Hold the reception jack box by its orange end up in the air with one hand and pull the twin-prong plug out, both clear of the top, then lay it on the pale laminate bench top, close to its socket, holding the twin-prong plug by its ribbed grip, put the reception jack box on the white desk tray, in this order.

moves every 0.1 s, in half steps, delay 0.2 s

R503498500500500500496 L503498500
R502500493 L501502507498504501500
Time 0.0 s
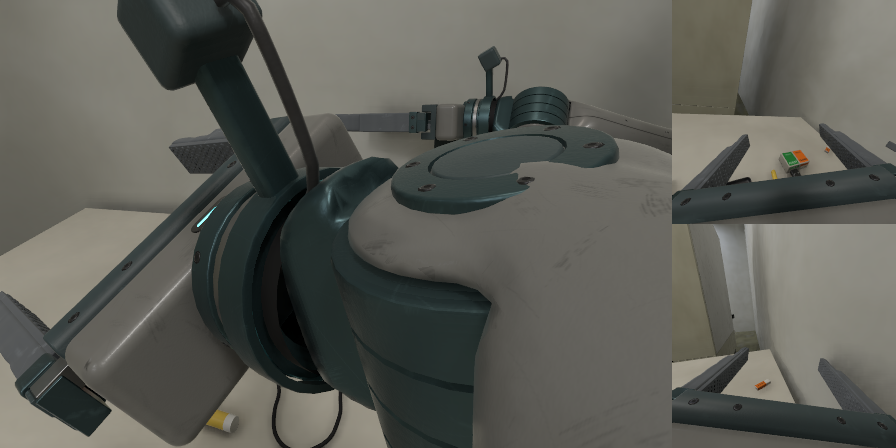C524 R510538440412510546547518586128e651546390 L465528321431522569557456570128e535498194

R499502480500496497490 L497510518494510502496
R495506463501494492500 L492520535489520506500
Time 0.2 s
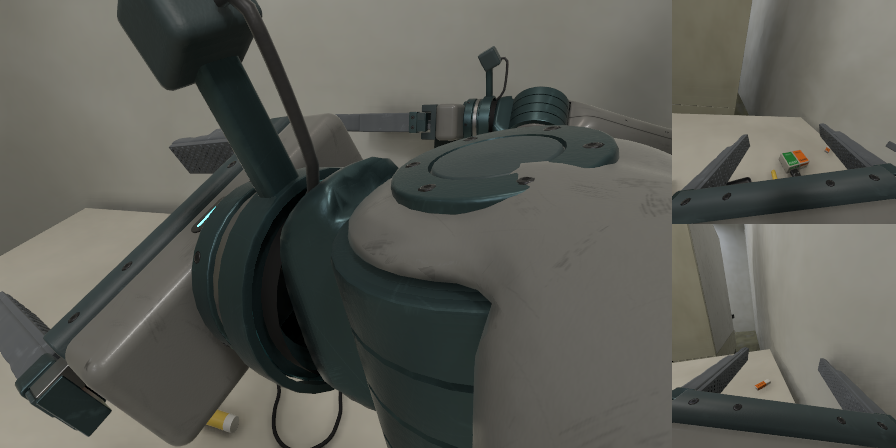C524 R510538439412510546547518586124e651546390 L465528321431522569557456570128e534498194

R494508448501490489492 L488530551485530507494
R490512434501488486500 L485538564482536510500
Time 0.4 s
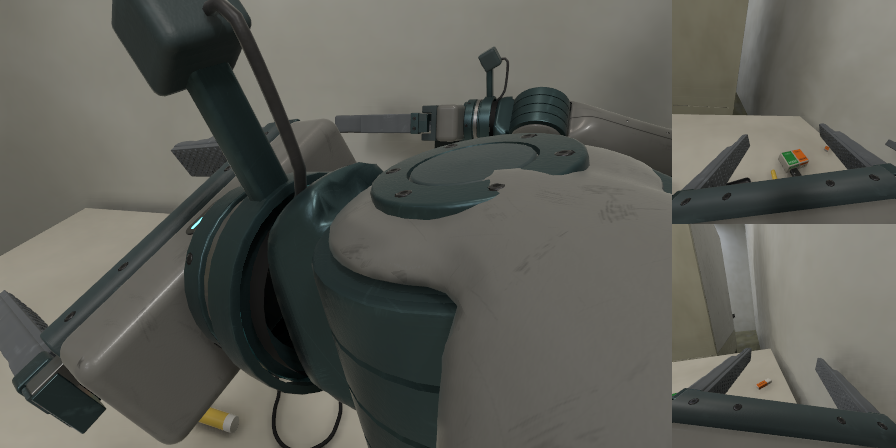C524 R509539437411511545546517587118e651546391 L464530323434523572560459568124e531497195

R489514421502486483491 L485542570479540509500
R487518412502484483500 L483546571478542511500
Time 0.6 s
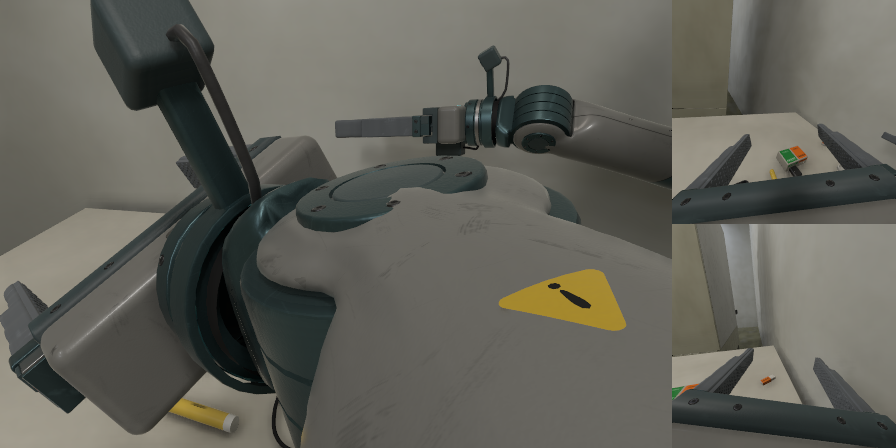C524 R509540434411513544545516588110e651546391 L463532326439524575565462565122e529496196

R488520409502482480492 L483546571478542511495
R488518409500482482500e487494513 L483546568478542511500
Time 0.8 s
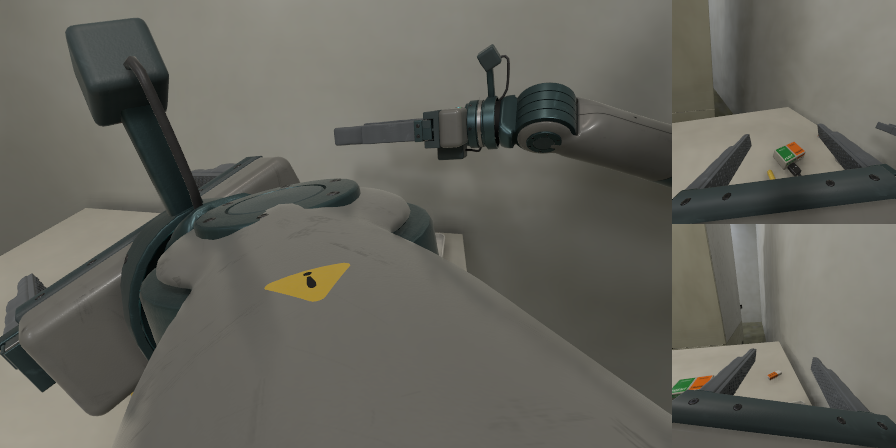C524 R507541427410517540543513589101e651546393 L462535332446526580573467560122e522494199

R489516414500484482500e482494510 L484544562478540511500
R490516415502484483491 L486540558479538509500
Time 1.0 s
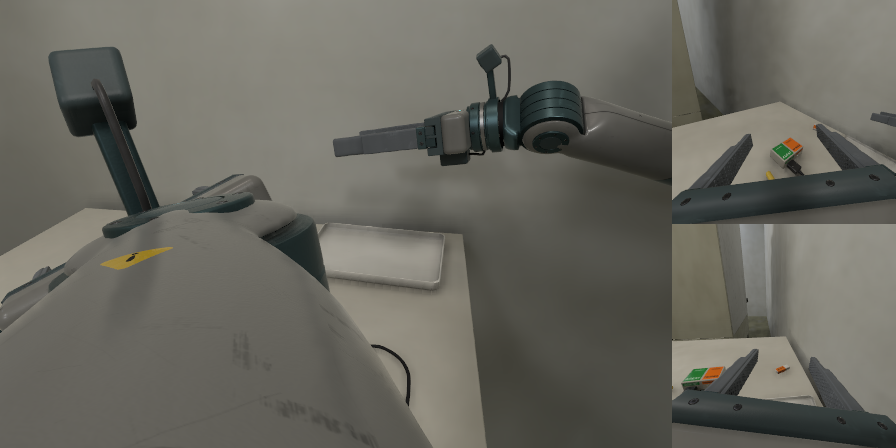C524 R506543420409521536539511591093e651545394 L460540338455530584581473552117e515492203

R492514424503486485500 L488536551481534508500
R493514431501486486500 L488532546482530507500
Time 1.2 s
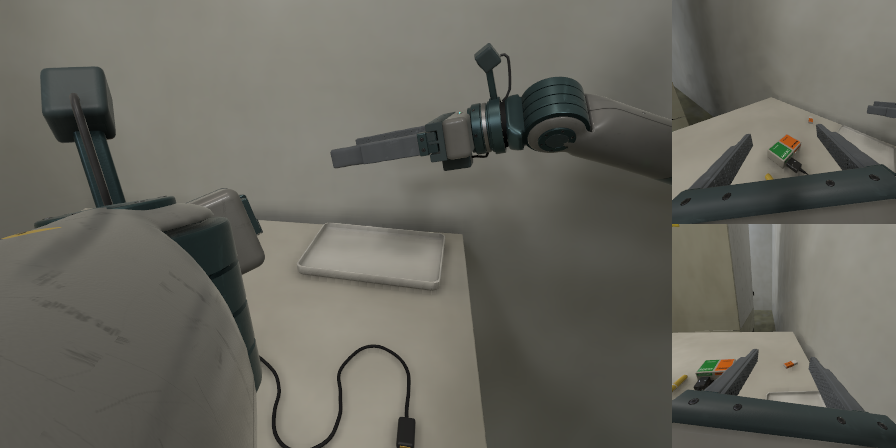C524 R505544413409526532536509593084e650545395 L459543344464533587587478545117e508490208

R493510438500488487492 L490530542484528506495
R493510441500488487500 L489528540484528506500
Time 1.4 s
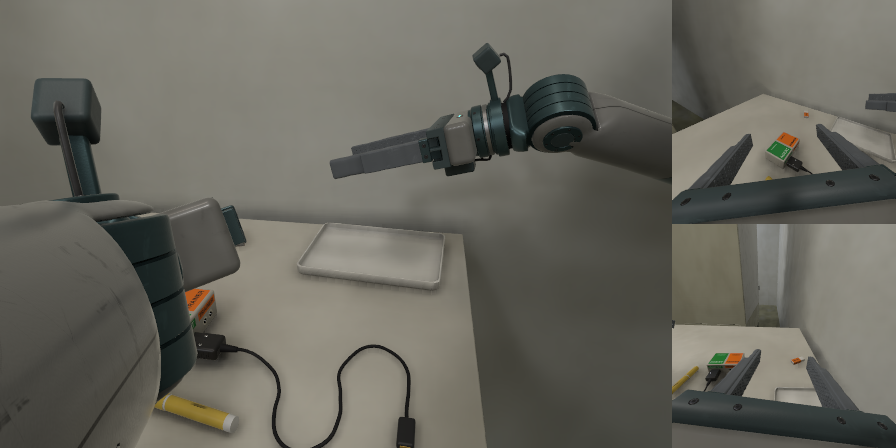C524 R504546407409530529532506594084e649544395 L457546348471537588591482537117e502487213

R493510441501488489500 L489528540485528507500
R493512438501488489492 L489528540485528507500
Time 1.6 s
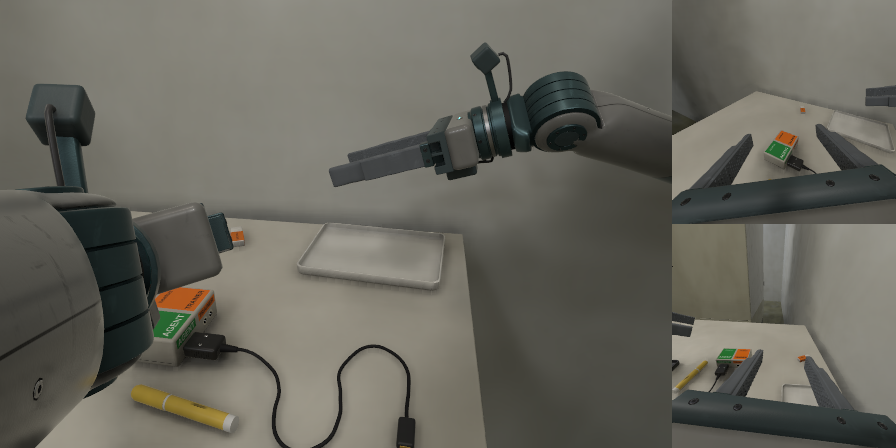C524 R503546402409533526530505595076e647544396 L456549352477540589594485531112e497485218

R492512434501488486500e471496493 L488534546484532508500
R492512427500488484494 L486538553481534508495
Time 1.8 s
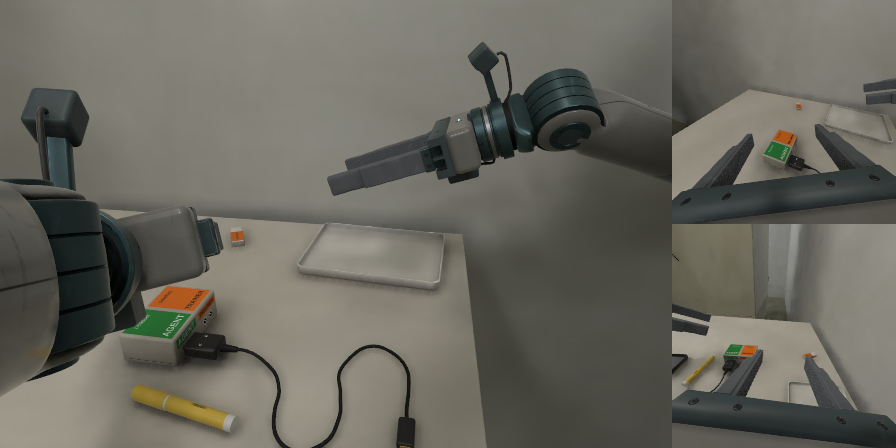C524 R502548396410536523526504597068e645543396 L455552356485544589597489522112e491482225

R492512427500486484500 L484544560478538511500
R494512433501488486500 L481546562478540511500
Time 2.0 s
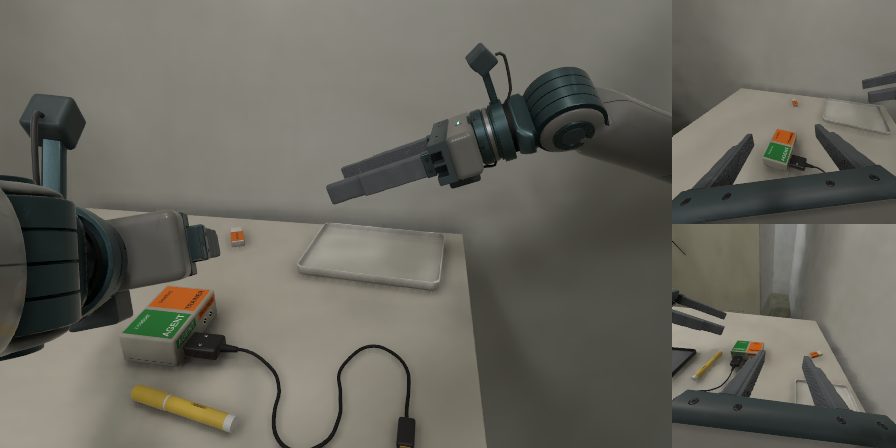C524 R502549392410539521524503597062e644543396 L454554359490546588598491516107e489481228

R495510447501490489500 L483546561478540511500
R498506460501492492500 L484542557478538511497
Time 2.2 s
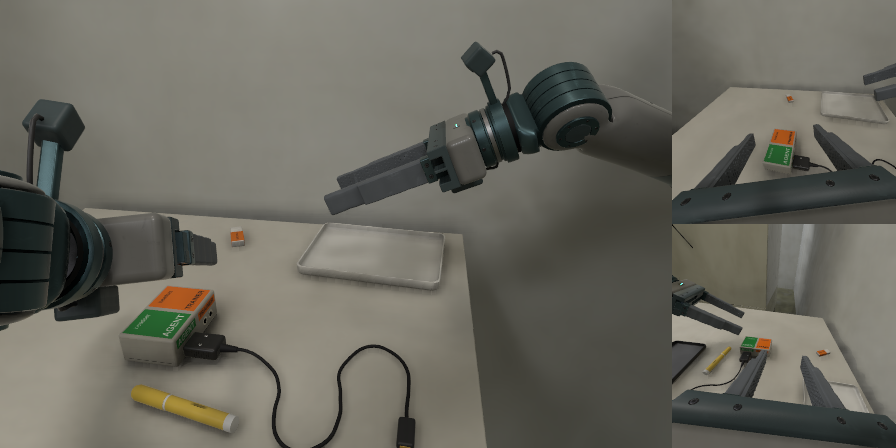C524 R501550385412544517520501598062e640543394 L452559365500552585600495503107e483481240

R501502476 L486534545482532510500
R503502487500496497497 L489526534485524507500
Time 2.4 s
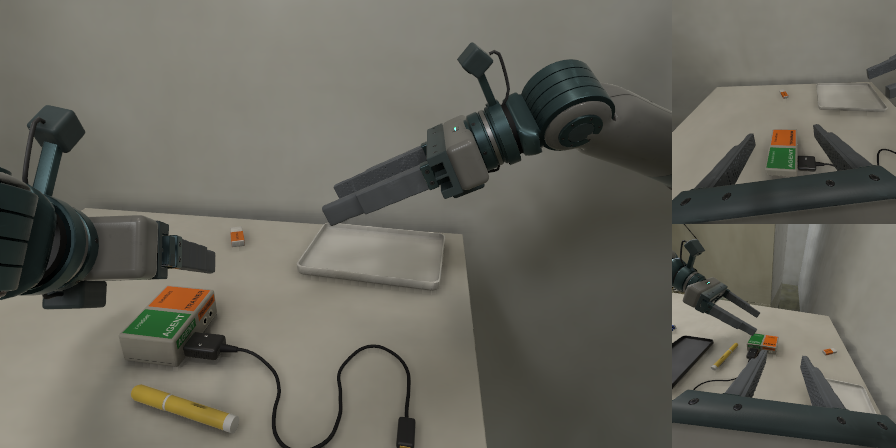C524 R500551382412545516518500598062e639543394 L451562368506556583600497494104e482481245

R503500495500498500497 L495516519491514505500
L499506511
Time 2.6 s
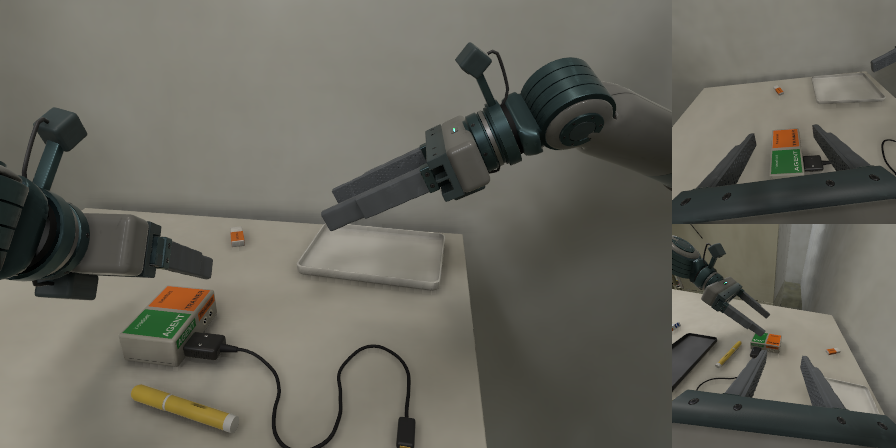C524 R500551380413547514516500599059e638542394 L449566373513561578599499484104e479483256

R502498499500500500500
hold
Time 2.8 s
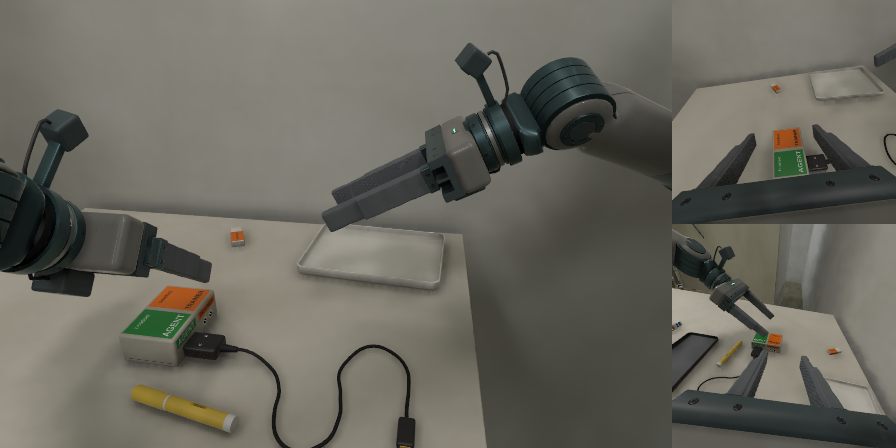C524 R500551380413547514516500599059e638542394 L449567374515562577598500481104e479483258

hold
R503498500
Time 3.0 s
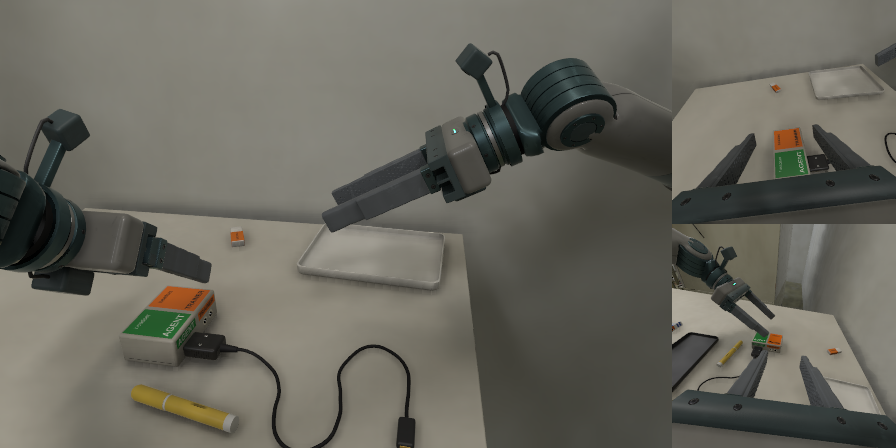C524 R500551380413547514516500599059e638542394 L449567374515563577598500481104e479483259

hold
hold
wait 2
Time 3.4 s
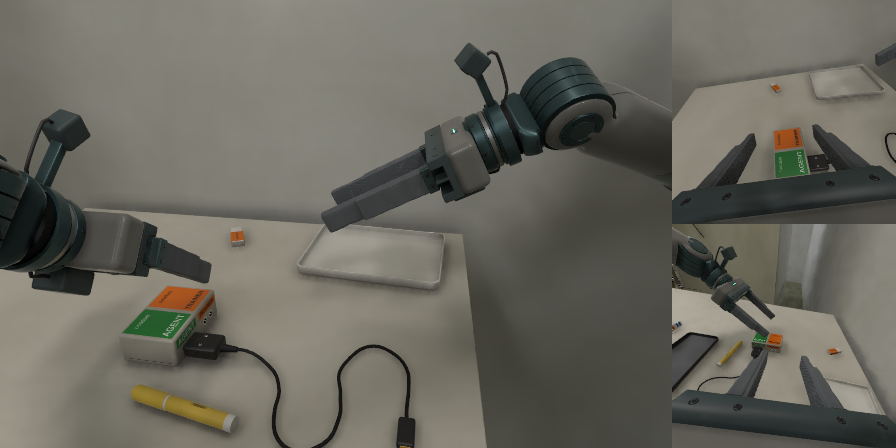C524 R500551380413547514516500599059e637542394 L449567374515563577598500481104e479483259

R506496501 L506494498
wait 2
R504496499
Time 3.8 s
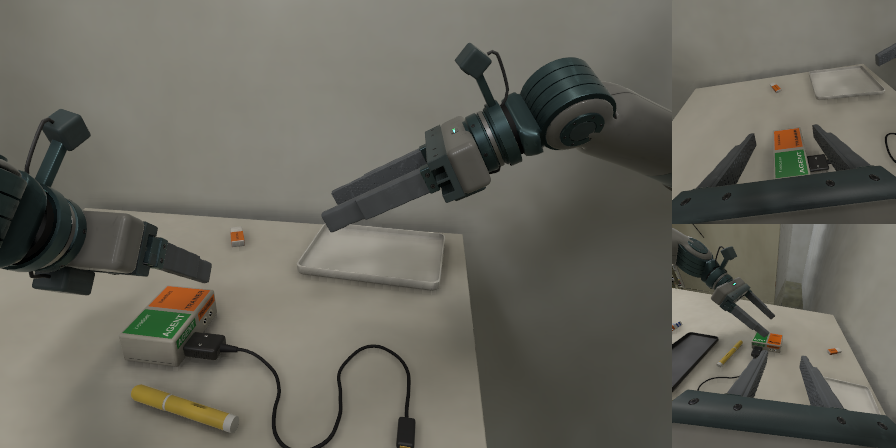C524 R500551380413547514516500599059e637542394 L449567374515563577598500481104e479483259

hold
hold
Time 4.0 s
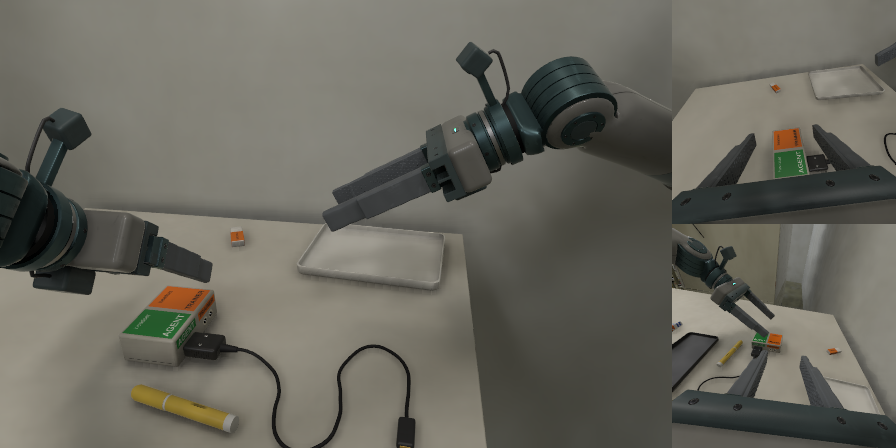C524 R500551380413547514516500599059e638542394 L449567374515563577598500481104e479483259

L506514511
L508536522500500500497
L513562538
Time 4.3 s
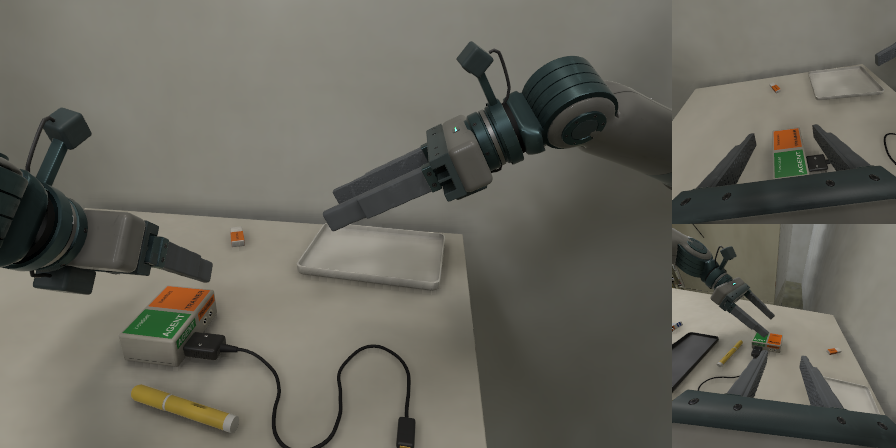C524 R500551380413547514516500599059e638542394 L449567374515563577598500481104e479483259

L514578545500500500494
L514576545
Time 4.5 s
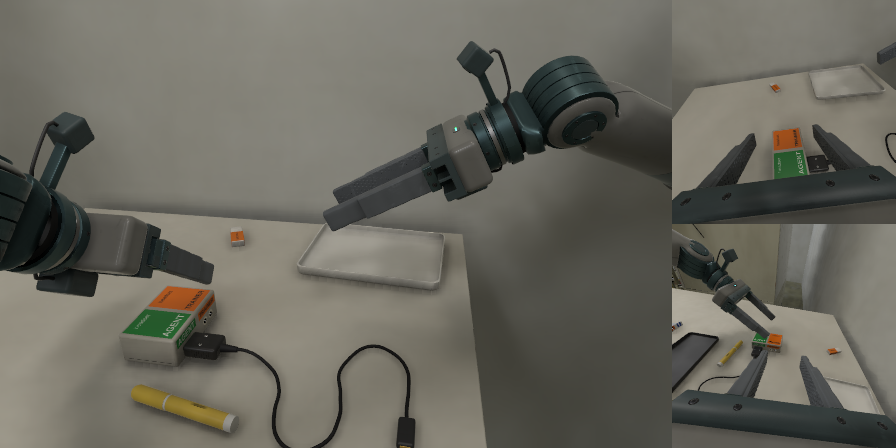C524 R500551380413547514516500599059e638542394 L449569375515563577598500481102e479484260

L513568541498500501495
L511554532
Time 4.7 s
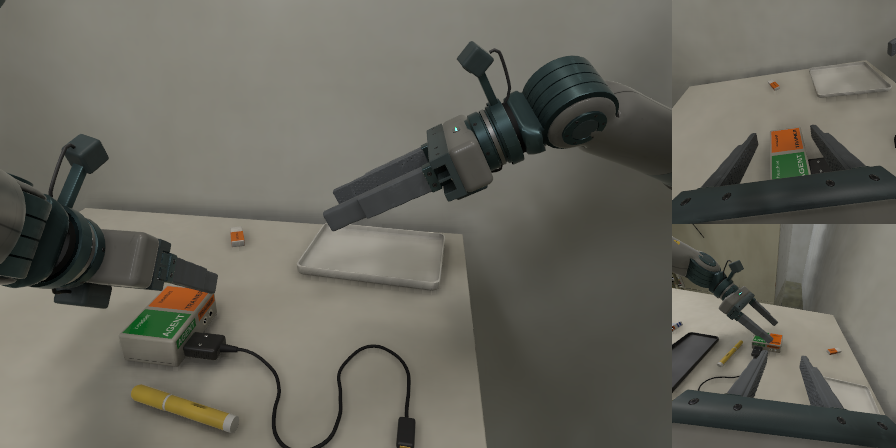C524 R500551380413547514516500599059e638542394 L450575379515563577598500481096e480489265

L509540526
L506524516
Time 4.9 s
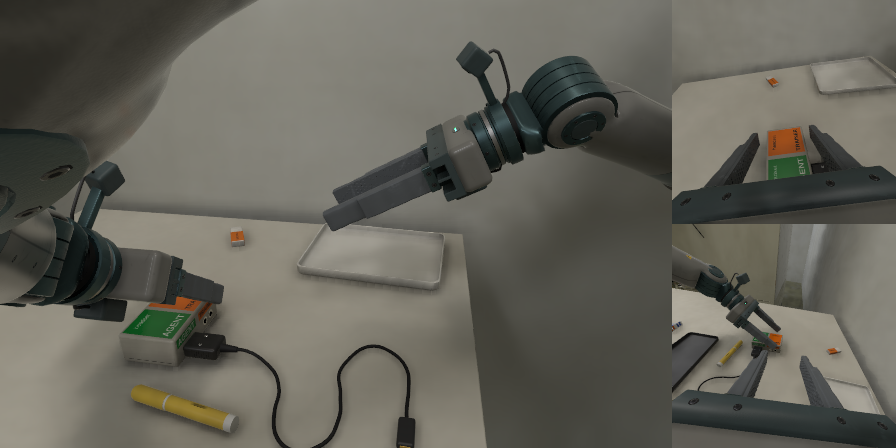C524 R500551380413547514516500599059e638542394 L451581382516563576598499480091e482494270

L504512507
hold
